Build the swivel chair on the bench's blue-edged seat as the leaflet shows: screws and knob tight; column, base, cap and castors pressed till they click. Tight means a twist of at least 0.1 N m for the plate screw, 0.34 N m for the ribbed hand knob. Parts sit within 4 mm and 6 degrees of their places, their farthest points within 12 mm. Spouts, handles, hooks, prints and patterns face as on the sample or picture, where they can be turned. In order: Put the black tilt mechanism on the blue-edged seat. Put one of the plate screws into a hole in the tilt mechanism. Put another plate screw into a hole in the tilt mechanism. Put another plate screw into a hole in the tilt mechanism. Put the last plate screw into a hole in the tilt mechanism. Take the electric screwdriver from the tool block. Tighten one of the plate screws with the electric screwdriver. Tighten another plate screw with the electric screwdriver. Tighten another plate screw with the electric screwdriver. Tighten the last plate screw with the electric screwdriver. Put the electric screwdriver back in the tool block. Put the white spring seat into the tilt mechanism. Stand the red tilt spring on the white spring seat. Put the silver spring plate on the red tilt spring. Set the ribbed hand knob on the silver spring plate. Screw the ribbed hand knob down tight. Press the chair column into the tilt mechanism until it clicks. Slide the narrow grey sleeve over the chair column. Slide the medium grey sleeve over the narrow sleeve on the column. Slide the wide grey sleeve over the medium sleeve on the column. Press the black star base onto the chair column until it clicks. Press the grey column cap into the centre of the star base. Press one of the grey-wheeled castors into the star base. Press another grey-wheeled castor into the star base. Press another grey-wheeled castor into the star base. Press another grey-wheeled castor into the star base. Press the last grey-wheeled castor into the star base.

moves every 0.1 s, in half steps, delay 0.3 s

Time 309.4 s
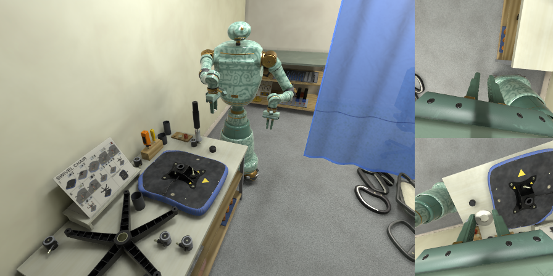C535 R505673569500600500455500411037e491636638 L606732603492597479414504551018e655690670

B498553468
B498554467
B498556466
B498556466
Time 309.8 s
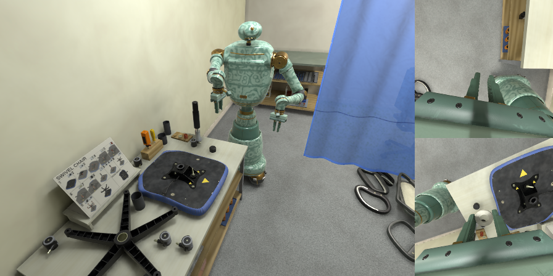C535 R513673569500600500447500415037e505636639 L616732594490597480419504558018e671690656

B498556466
B498556466
B498556466
B498555466
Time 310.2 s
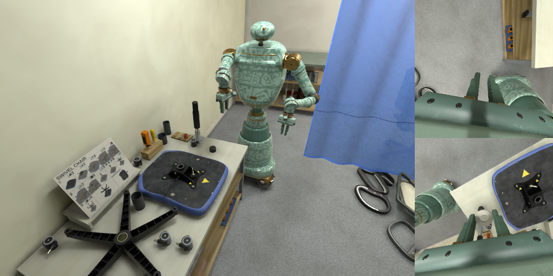C535 R522673568500600500439500421037e520636639 L627732582488597481425504566018e688690639

B498554467
B498552468
B498551469
B498549470
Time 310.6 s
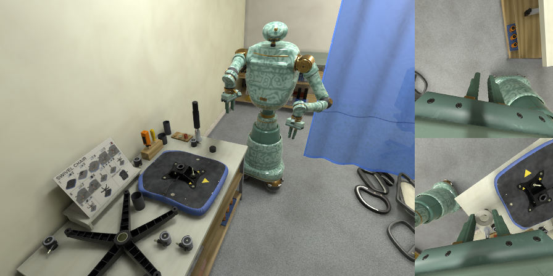C535 R530673567500600500431500428037e536636637 L636732570486597482432504573018e703690620

B498546472
B498544473
B498542475
B498538477
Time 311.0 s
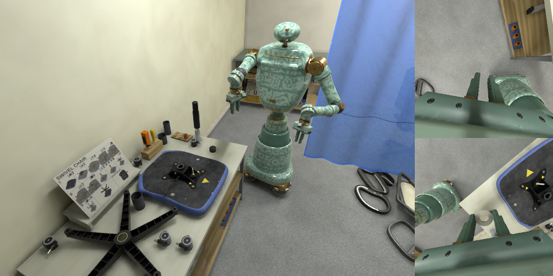C535 R538673564500600500425500434037e550636633 L644732558484597484439504579018e714690602

B499535479
B499531481
B499527483
B498523486
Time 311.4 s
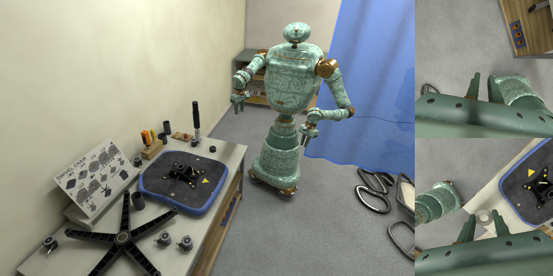C535 R544673562500600500420500440037e562636630 L649732547483597485445504584018e723690586

B499519489
B499515491
B499511493
B499507496
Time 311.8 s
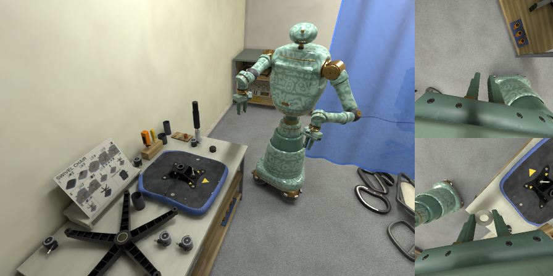C535 R547673560500600500417500444037e569636627 L652732541483597486449504586018e728690574

hold
hold
hold
hold
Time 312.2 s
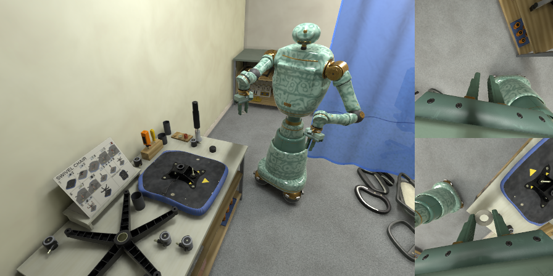C535 R549673559500600500416500445037e572636626 L653732538482597486451504587018e730690570

B501501499
B503503498
B505505496
B507507494
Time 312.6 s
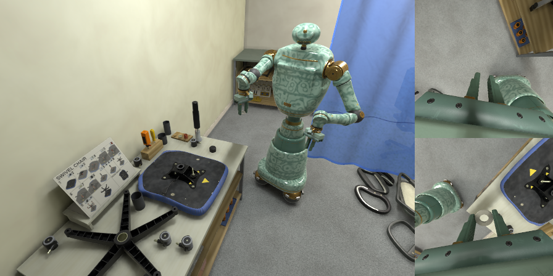C535 R549673559500600500416500445037e572636625 L653732538482597486451504587018e730690570

B508509492
B510511491
B512512489
B514514488
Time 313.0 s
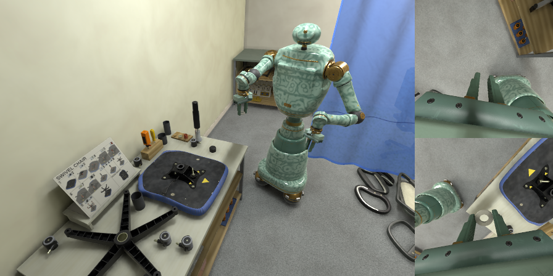C535 R547673558500600500416500446037e572636624 L651732535482597486452504588018e729690566

B516516487
B518517485
B519519483
B520520482
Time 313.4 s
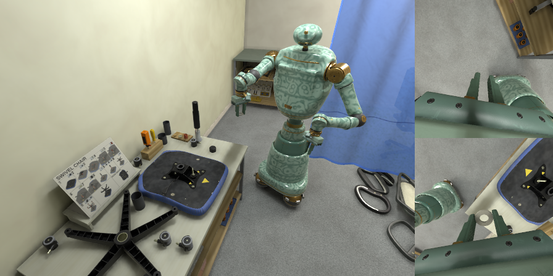C535 R544673554500600500414500449037e571636620 L647732528482597487455504589018e726690557

B522522481
B523523480
B524524479
B525525479
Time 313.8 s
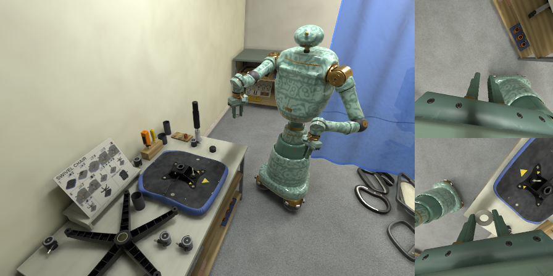C535 R539673549500600500412500453037e569636613 L640732518481597488459504591018e721690543

B527527477
B528527476
B529528476
B529529475
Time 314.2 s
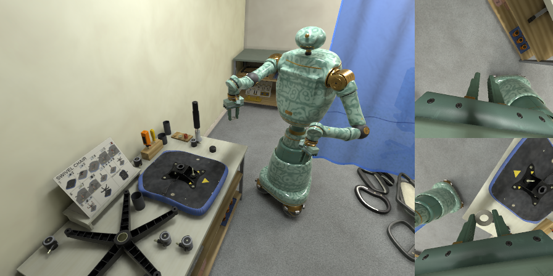C535 R532673542500600500409500459037e566636605 L631731505480597489465504594018e713690526

B530529474
B530529474
B531530474
B531531473
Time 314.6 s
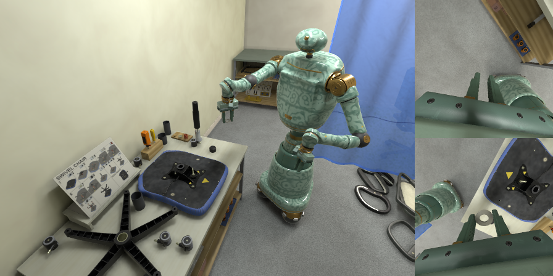C535 R523673535500600500406500466037e562636595 L619732490480597490472504596018e703690505

B531530474
B531530474
B531530474
B530530473
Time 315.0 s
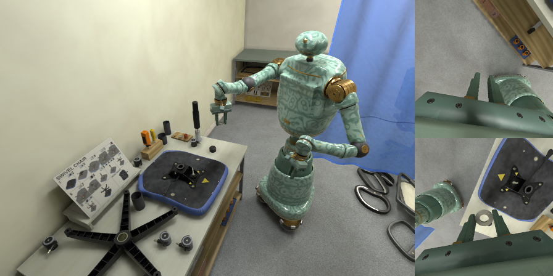C535 R513673528500600500404500474037e556636585 L605732476479597492480504598018e690690485

B530530474
B530529475
B529528475
B528528476
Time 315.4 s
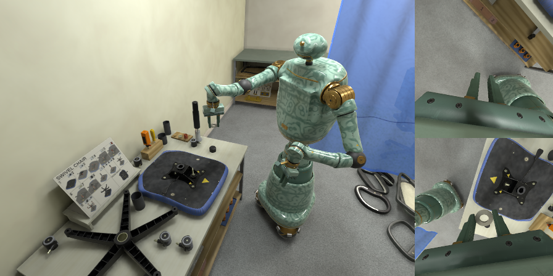C535 R502673522500600500402500481037e550636576 L591732463478597494488504599018e676690465

B527527476
B527526477
B525525479
B524524480
